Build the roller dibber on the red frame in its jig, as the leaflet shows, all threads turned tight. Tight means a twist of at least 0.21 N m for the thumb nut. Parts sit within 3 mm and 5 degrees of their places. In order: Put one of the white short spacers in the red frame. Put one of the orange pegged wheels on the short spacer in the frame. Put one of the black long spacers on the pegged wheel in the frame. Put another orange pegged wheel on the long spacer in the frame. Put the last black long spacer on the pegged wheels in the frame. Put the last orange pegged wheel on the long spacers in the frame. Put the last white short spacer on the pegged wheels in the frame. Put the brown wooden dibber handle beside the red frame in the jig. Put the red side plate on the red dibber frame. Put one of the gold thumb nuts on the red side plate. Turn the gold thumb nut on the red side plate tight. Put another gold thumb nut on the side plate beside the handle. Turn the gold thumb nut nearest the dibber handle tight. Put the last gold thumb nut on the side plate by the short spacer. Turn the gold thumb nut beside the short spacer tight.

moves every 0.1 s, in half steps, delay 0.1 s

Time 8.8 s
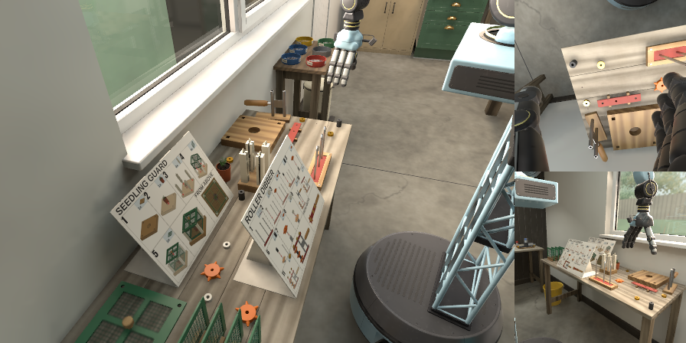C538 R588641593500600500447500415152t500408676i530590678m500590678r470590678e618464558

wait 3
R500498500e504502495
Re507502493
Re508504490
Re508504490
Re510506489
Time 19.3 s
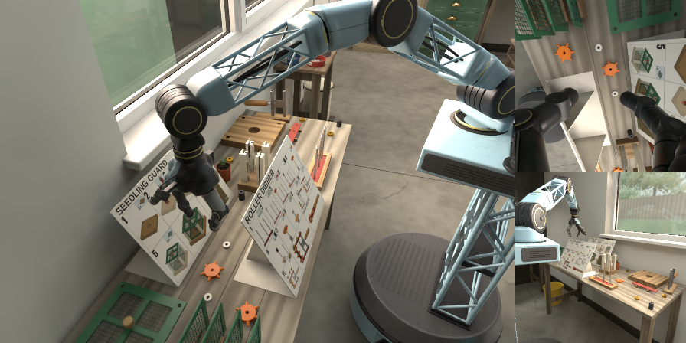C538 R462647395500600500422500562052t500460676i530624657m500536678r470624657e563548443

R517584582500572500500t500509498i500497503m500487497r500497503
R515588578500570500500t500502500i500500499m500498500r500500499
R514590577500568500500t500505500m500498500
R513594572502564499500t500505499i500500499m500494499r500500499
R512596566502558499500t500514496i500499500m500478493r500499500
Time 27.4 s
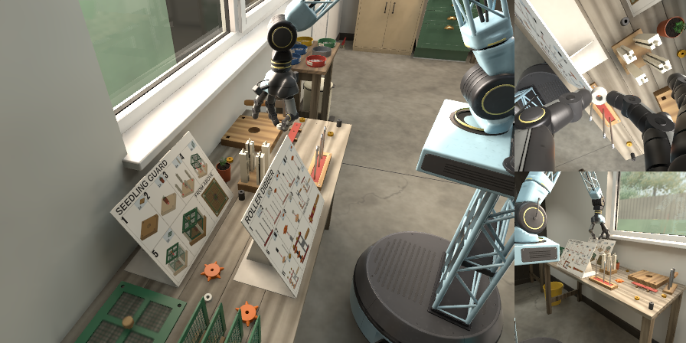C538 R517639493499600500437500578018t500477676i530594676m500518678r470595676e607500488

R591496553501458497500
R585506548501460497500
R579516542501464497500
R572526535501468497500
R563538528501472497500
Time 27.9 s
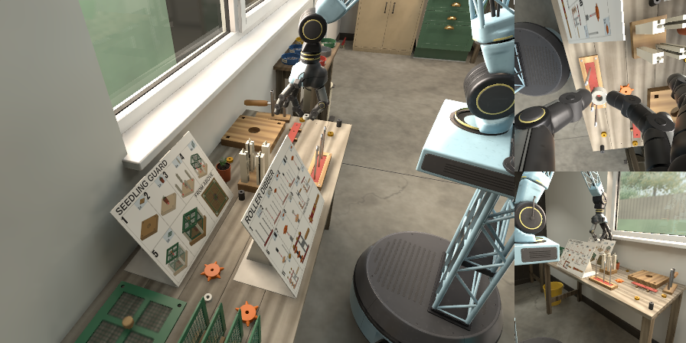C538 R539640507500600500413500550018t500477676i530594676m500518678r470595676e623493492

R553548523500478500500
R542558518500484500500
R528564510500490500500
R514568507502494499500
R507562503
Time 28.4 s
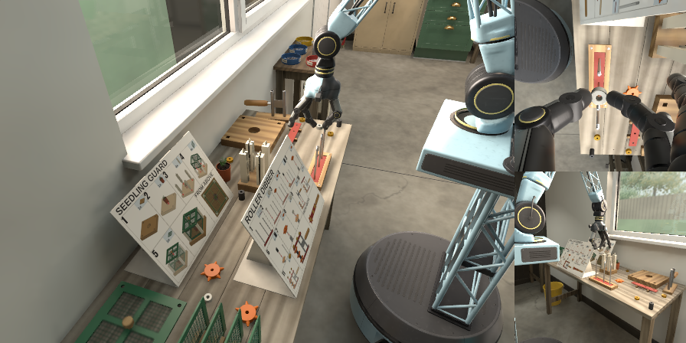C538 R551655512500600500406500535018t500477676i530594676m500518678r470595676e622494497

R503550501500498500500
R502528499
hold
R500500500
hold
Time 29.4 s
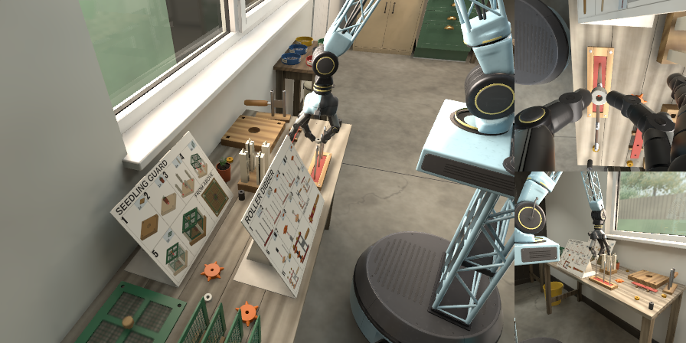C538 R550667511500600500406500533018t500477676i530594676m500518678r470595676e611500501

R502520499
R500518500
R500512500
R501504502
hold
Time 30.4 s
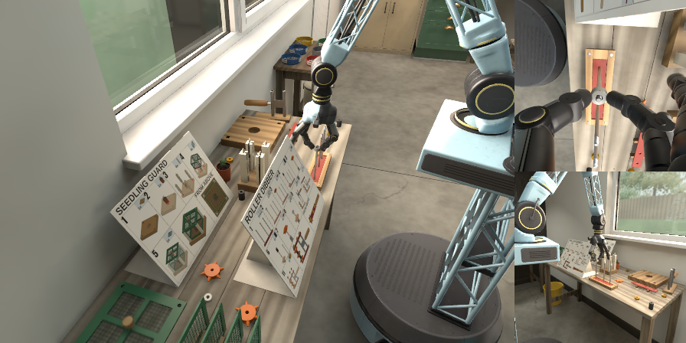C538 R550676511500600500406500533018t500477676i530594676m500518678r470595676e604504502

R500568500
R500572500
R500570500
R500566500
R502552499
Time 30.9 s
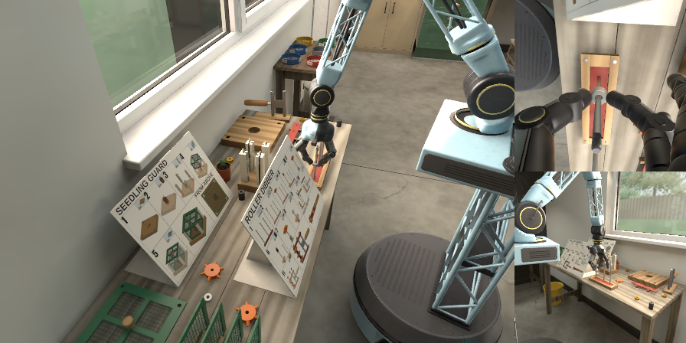C538 R550695510501600500406501533018t500477676i530594676m500518678r470595676e589515505

R502536499t500504499m500494498
R500518500t500501500m500498500
R500508500t500499500m500501500
hold
Rt500499500
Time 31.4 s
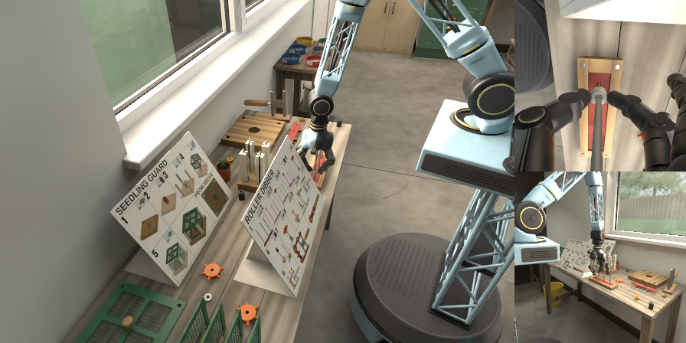C538 R550702510500600500406500533021t500476676i530594676m500519678r470595676e582521506

Rt500499500m500501500
Rt500497500m500503500
Rt500495500i500510495m500507500r500510495
Ri500519489r500519490
Rt500498500i500520488r500520488
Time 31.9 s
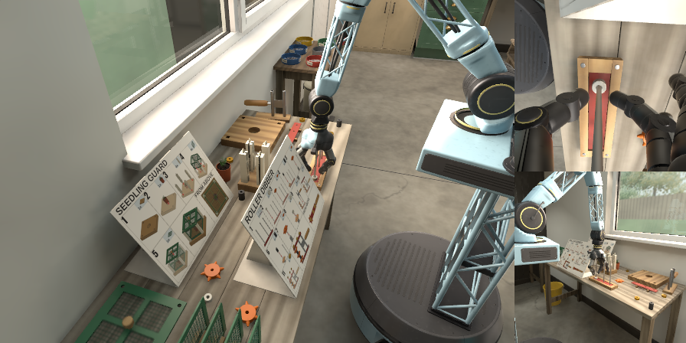C538 R550702510500600500406500533029t500472676i530600674m500524678r470600674e582521506

Rt500501500i500518488m500501500r500515490
R500476500t500497500i500512491m500503500r500511492
R500442500t500494500i500508494m500507500r500508493
R501408502t500490500m500510500r500505496
R503390501t500490500i500502498m500510500r500505496
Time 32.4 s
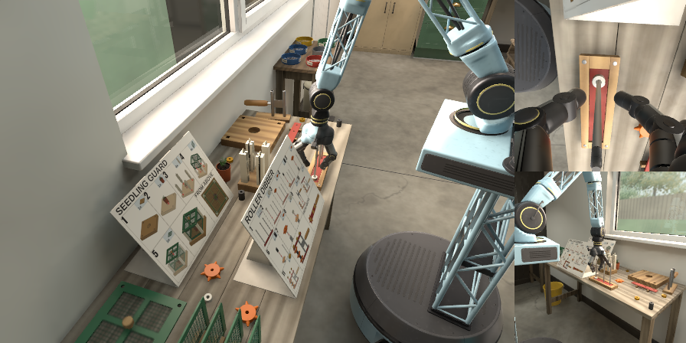C538 R550693510500600500406500533040t500467676i530624658m500531678r470620661e586517505

R500388500m500507500r500504496
R500394500i500501499
R497418507t500498500r500502498
R493444514499496498500i500505496r500504496
R484470534499488498500
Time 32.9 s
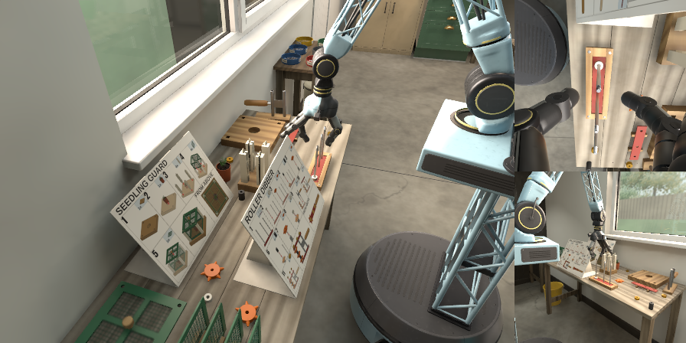C538 R550669511499600500406499533057t500459676i530622659m500539678r470621660e609500500

R477484553499480498500i500501499
R468502573500474500500
R462518586500470500500
R462534589500468500500
R462544589500468500500e466548577
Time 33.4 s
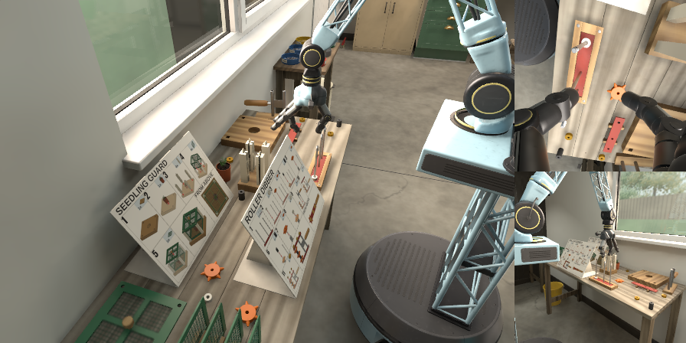C538 R543666526500600500401500514057t500459676i530625657m500539678r470622660e609503510

R465554579501470502500e464554573
R468562573501474502500e461556565
R474570559501478502500e458556558
R478574547501482502500e459558550
R486578533501488502500e458556539
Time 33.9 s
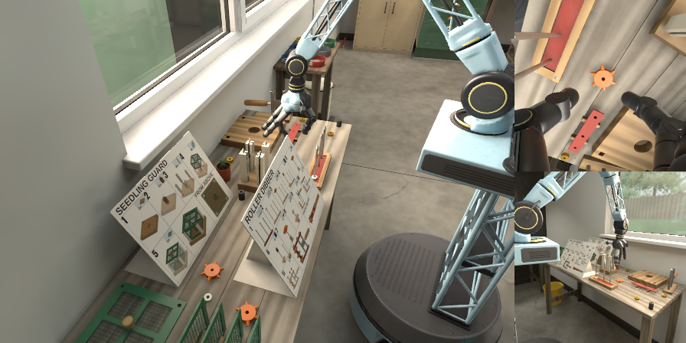C538 R533683547501600499401501486057t500459676i530625657m500539678r470622660e598518529

R491580523503492501500e457556530
R496574512e461550520
R498562504501498502500e467540512
R500538500e479524504
R502516499e490508499
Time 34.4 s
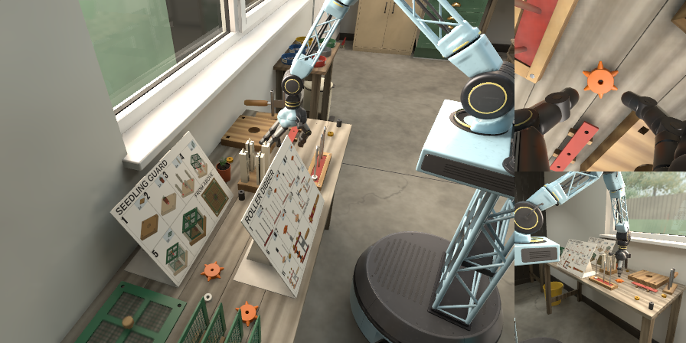C538 R531702552501600500402501480057t500459676i530624657m500539678r470622660e588532537

Re498500497
hold
hold
R499516498500496500500
R499540498500488500500
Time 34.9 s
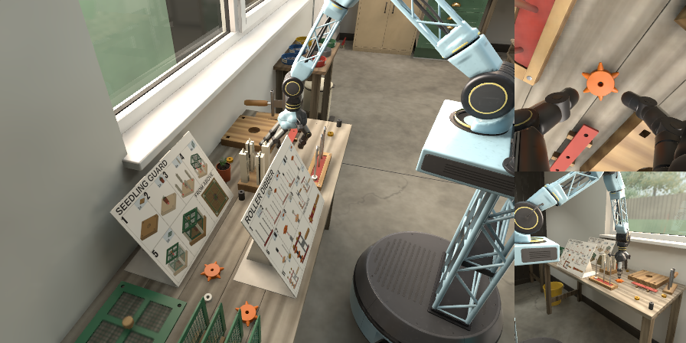C538 R531703552500600500402500480057t500459676i530624657m500539678r470622660e586533537

R499552498500488500500
R500546500501494502500t500501500m500499500r500503497
R502530499501498502500t500504500m500496500
R500514500t500505500m500495500
Rt500505500m500495500
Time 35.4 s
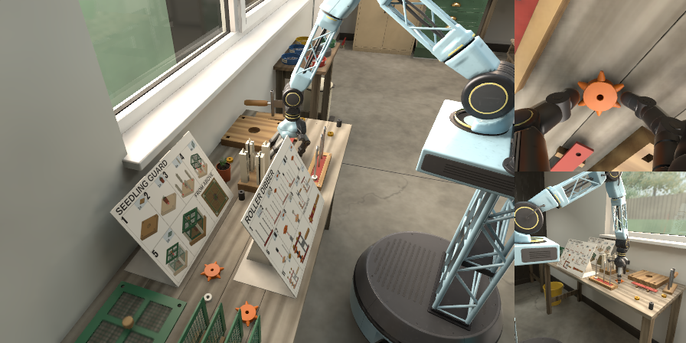C538 R531714551500600500404500474053t500461676i530624657m500537678r470621660e581541539

Rt500505500m500495500
Rt500504499m500495499r500503497
Rt500508498i500496503m500488497r500500499
Rt500512497i500493506m500482495r500496503
Ri500492506r500494505
R500498500t500512497i500492506m500482495r500495504
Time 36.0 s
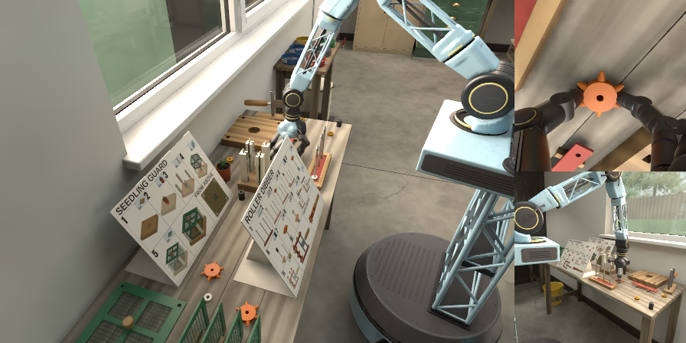C538 R531714551500600500404500474043t500466676i530621660m500532678r470616664e581541539

R500486500i500492506r500496503
R500470500t500512497i500492505
R502446496i500492505r500497502
R505424492500502500500i500492505
R511408484500508500500i500492505
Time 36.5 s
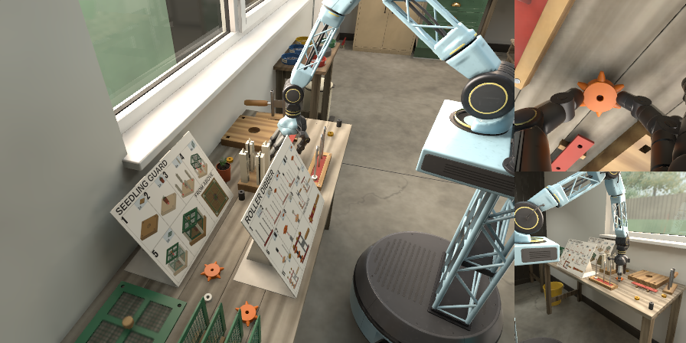C538 R531708551500600500404500474043t500466676i530608669m500532678r470609669e584536538

R516402473499514498500i500492505r500499500
R525398460499518498500
R530398450499522498500i500496502r500497502
R536402441499526498500i500499500r500494503
R539406435499530498500
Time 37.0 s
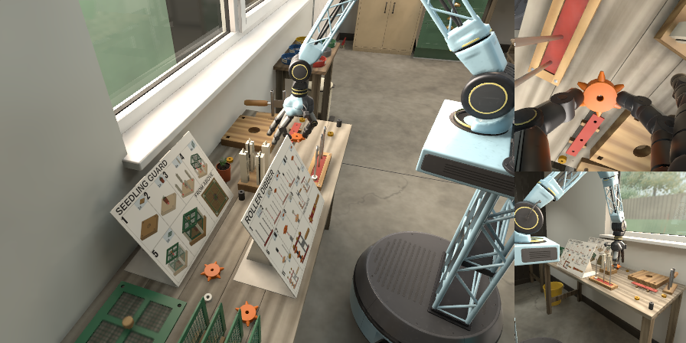C538 R536682543500600501401500487043t500466676i530598675m500532678r470607671e598516526

R543412427499534498500i500498500r500497502
R547418422499536498500i500497501r500496502
R547434422499536498500
R546448423497534499500r500499500
R538472437497528499500r500499500
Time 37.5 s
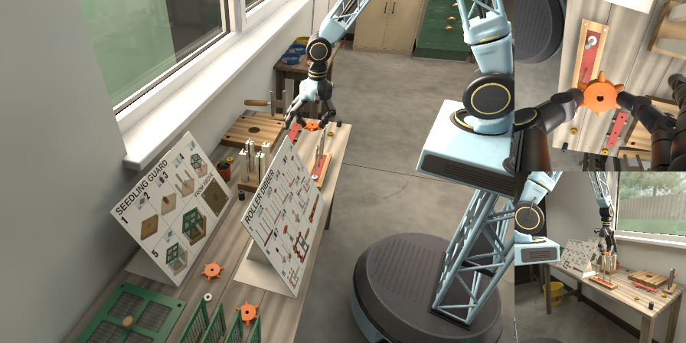C538 R548659524499600501402499518043t500466676i530595676m500532678r470598675e617498505

R527498457499520498500r500498501
R513524475498512497500
R503538491r500497501
R502532499
hold
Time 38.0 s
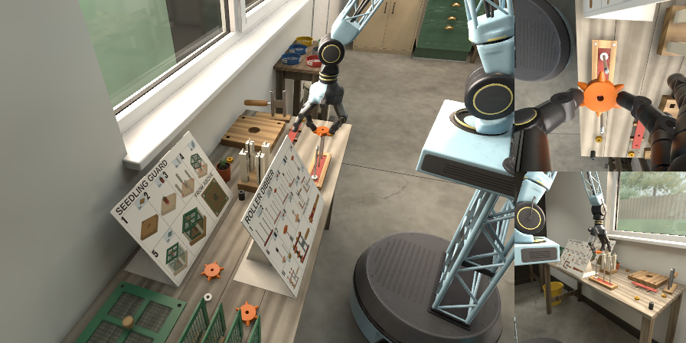C538 R554660514500600500406500534043t500466676i530595676m500532678r470596676e619496500

hold
hold
hold
R488514493
R479526485
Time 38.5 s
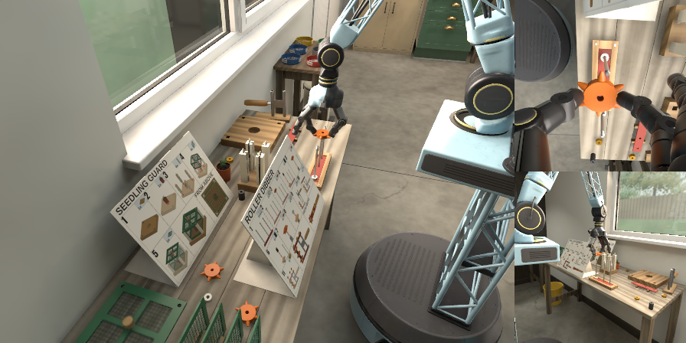C538 R555662514500600500406500534043t500466676i530595676m500532678r470595676e618497500

R479532485
R485530488
R493526493
R496520498
R500518500
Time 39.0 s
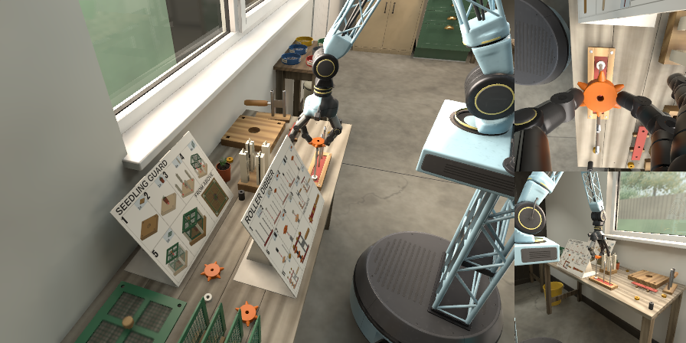C538 R550669511501600500406501534043t500466676i530595676m500532678r470595676e609501501

R500516500501500502500
R500510500
hold
hold
hold
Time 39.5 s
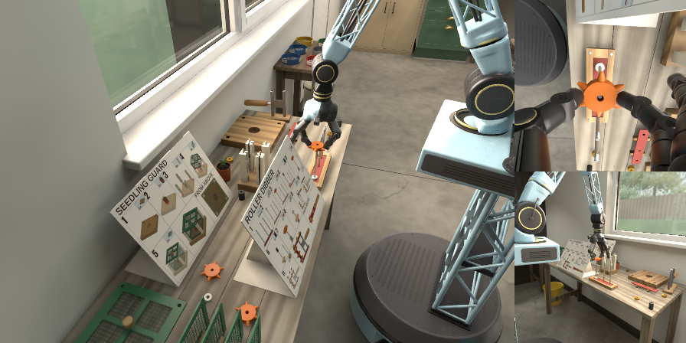C538 R550673511500600500406500533043t500466676i530595676m500532678r470595676e606502502

R500512500
R500526500
R500544500
R500558500
R500568500
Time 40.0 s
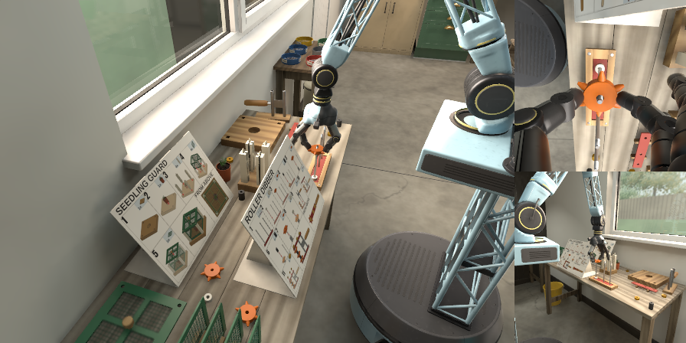C538 R550678511500600500406500534043t500466676i530595676m500532678r470595676e602505503

R500572500
R500570500
R500566500
R501552502
R501536502t500509498m500487497
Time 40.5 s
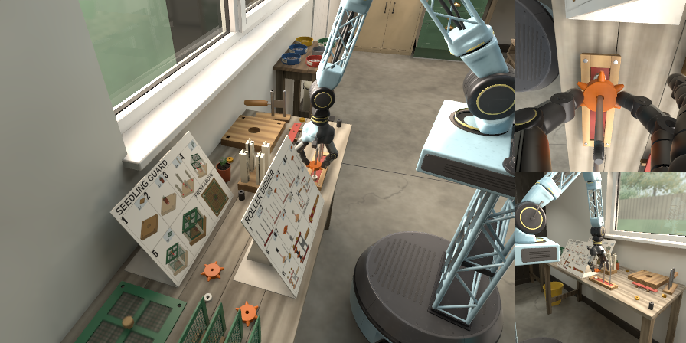C538 R550697511500600500406500533042t500466676i530595676m500532678r470595676e586517505

R500518500t500503499m500495499
Rt500499500m500501500
R500500500
Rt500499500
Rm500501500
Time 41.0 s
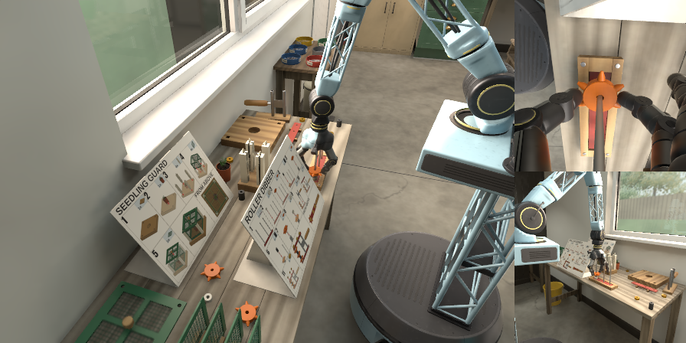C538 R550702511500600500406500533046t500464676i530595676m500534678r470595676e582521506

Rt500497500m500503500
Rt500494500i500510495m500506500r500510495
Ri500519489r500517491
Ri500520488r500517490
R500496500t500502500i500521485m500498500r500521485
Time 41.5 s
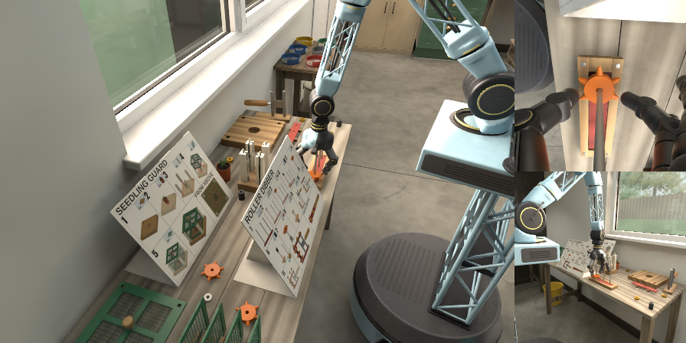C538 R550702511500600500406500533056t500459676i530608669m500539678r470607670e582521506

R500470500t500507500m500493500
R502436499t500510500m500490500
R503406501t500502500i500502498m500497500r500503498
R500394500t500506499i500496503m500491498r500497503e592432496
R498392501t500502500i500501500m500498500r500500499e593436493
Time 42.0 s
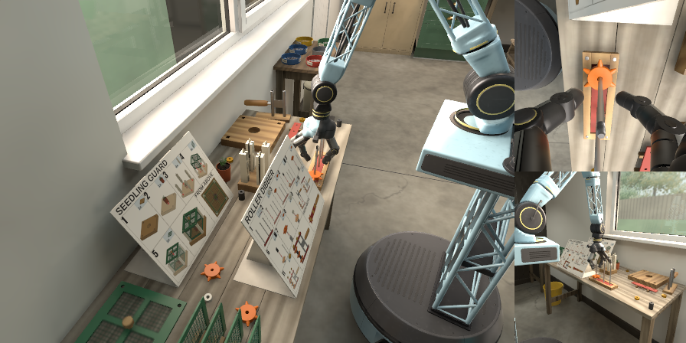C538 R550687511499600501406499533043t500465676i530624657m500531678r470625657e592512504

R501398502t500501500m500499500r500501499
R503420505t500505499i500499501m500494499r500501499
R506444513t500501500i500501500m500500501r500503497
R511462531t500501500m500499500
R520472549t500500501m500502501r500505496
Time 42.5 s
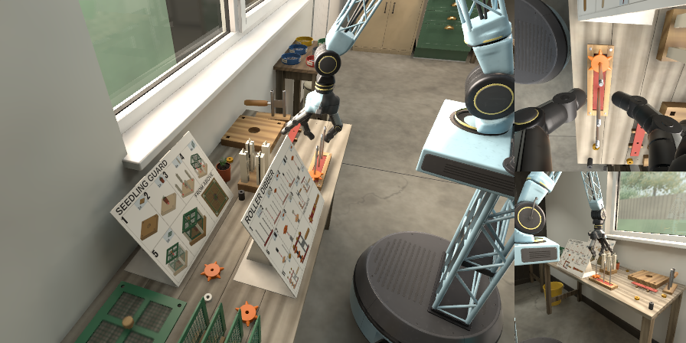C538 R551665513499600501406499533034t500469675i530624658m500526678r470621661e613499501

R531482570
R540490588r500504497
R545498600m500501500r500501499
R545506604
R546512606
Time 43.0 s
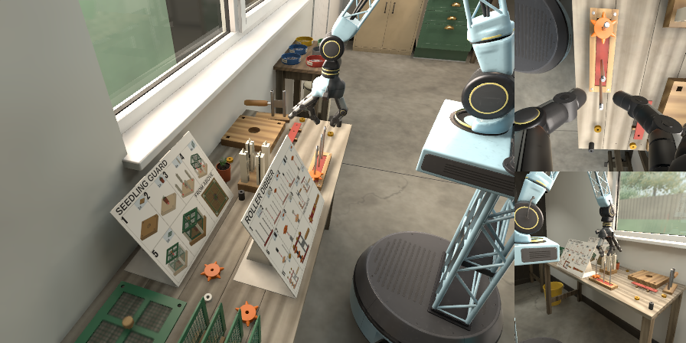C538 R561662534500600500406500533035t500469676i530625657m500528678r470624657e621497509

R546516606r500502498
R546518606
R545522604
R547524603
R547528603
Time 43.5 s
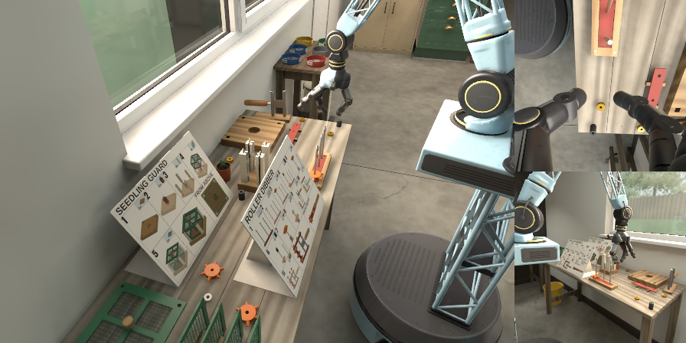C538 R572667563500600500406500533036t500469676i530625657m500528678r470623659e624501523

R547530603
R546532601
R545534600
R545538600
R544544598
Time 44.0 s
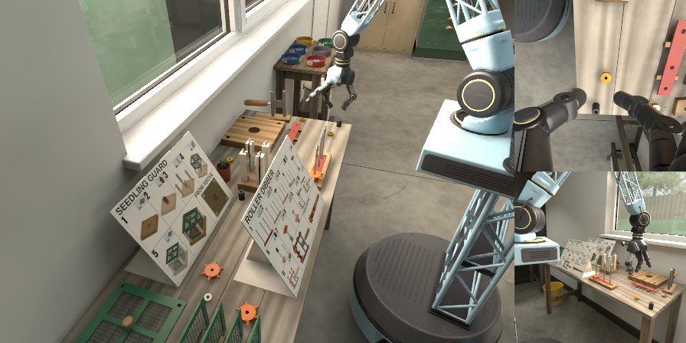C538 R584675590500600500406500533036t500469676i530625657m500528678r470623659e627509541

R543548596
R538552589
R534554578
R525554558
R517550537
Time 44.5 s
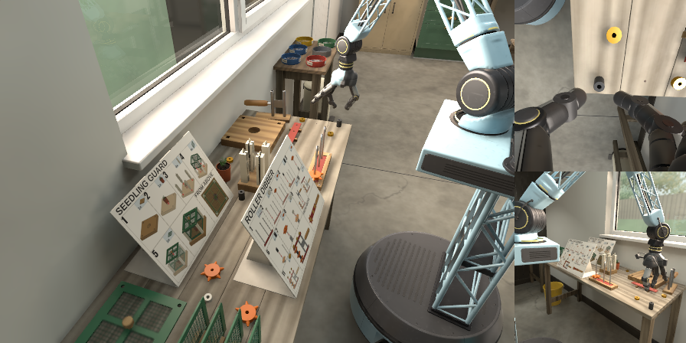C538 R593688612500600499406501533036t500469676i530625657m500528678r470623659e631522560

R509548518
R502544506
R498528501
hold
hold
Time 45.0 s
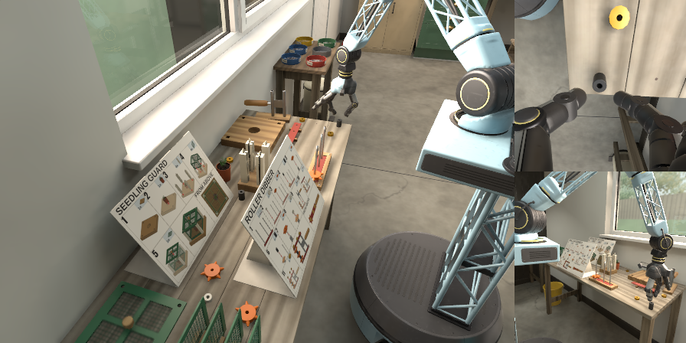C538 R596700618500600500406500533036t500469676i530625657m500528678r470623659e629531568

hold
R501522497
R501544497
R501552497
R500544500t500502500m500498500r500502498
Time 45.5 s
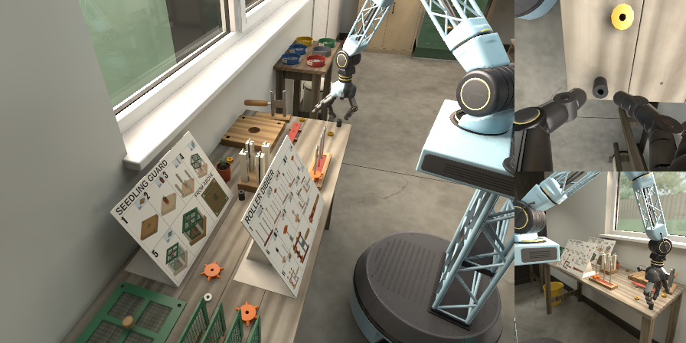C538 R596706617500600500406500533036t500469676i530625657m500528678r470623659e628534570

R502526499t500505500m500495500
R500510500t500505500
Rt500505500m500495500
R499500498t500505500m500495500
Rt500501500m500499500
